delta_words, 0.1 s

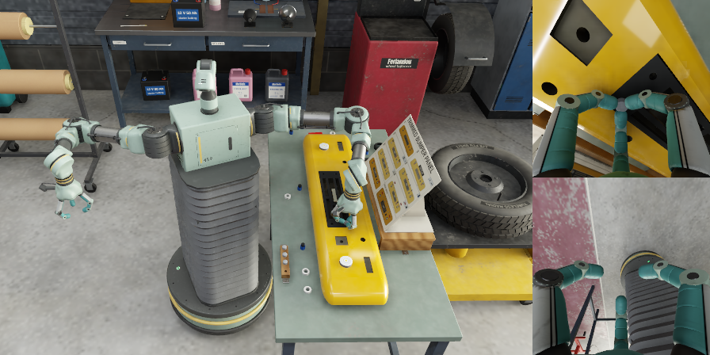R -699 1254 1258, 0 100 0, 49 0 87, 54, tips 0 -35 136, 30 17 136, -30 17 136. L 337 1315 1268, 0 100 0, -97 0 24, 12, tips 0 15 132, 12 -7 132, -11 -7 132. Base. Camera 1382, 1 65 76, 100 -2 0

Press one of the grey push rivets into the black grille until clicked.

R left 1 open 1t500499500i500500500m500500500 L left 1 down 17 close 3t500481484i473514471m526515472
